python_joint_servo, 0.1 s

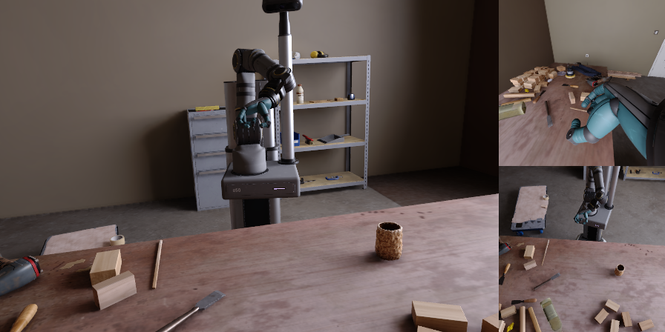R joints -9 -15 18 125 123 -59 -28, 448 47 344, 70 8 -71, 13 -99 2, 17, tips 14 18 90, 14 58 92, 5 37 63. Torso joints 520. Camera 1392 94 477, -97 -7 -24, -6 100 -6
arm.servo_j([-0.158, -0.267, 0.317, 2.177, 2.153, -1.021, -0.493])
arm.gripper.move(0.017)
arm.move_thumb(0.014, 0.018, 0.090)
arm.move_index(0.014, 0.058, 0.092)
arm.move_middle(0.005, 0.037, 0.063)
torso.move(0.520)

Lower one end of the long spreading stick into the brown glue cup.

arm.servo_j([-0.094, -0.196, 0.202, 2.217, 2.127, -0.875, -0.607])
arm.gripper.move(0.013)
arm.move_thumb(0.014, 0.021, 0.090)
arm.move_index(0.015, 0.055, 0.091)
